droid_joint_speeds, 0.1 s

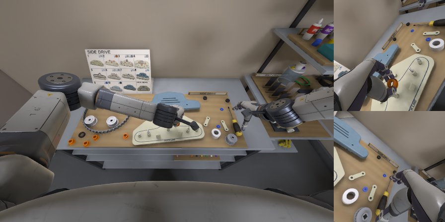R joints -40 134 -9 127 2 -27 131, 448 -360 162, 0 0 -100, 100 0 0, 96, tips 15 -12 123, 21 106 124, 4 106 125, -13 107 122, -28 104 102. L joints 78 19 -105 117 34 -73 86, 436 -51 142, 0 0 -100, -91 42 0, 18, tips 15 -29 124, 24 -62 125, 6 -63 125, -10 -43 56, -22 -42 51. Torso joints 754. Base. Head 0 54. Camera 123 0 676, 58 0 -81, 0 -100 0

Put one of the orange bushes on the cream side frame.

[0.00, -0.01, -0.01, 0.00, -0.01, 0.01, 0.00, 0.00, 0.000, 0.000, 0.000, 0.000, 0.000, 0.000, 0.000, 0.000, 0.000, 0.000, 0.000, 0.000, 0.000, 0.000, 0.000, 0.06, -0.66, 0.02, -0.64, 0.21, 0.13, -0.15, 0.97, 0.010, -0.008, -0.007, 0.000, 0.000, 0.000, 0.000, 0.000, 0.000, 0.000, 0.000, 0.000, 0.000, 0.000, 0.000, 0.000, 0.000, 0.000, 0.00, 0.00, 0.00]
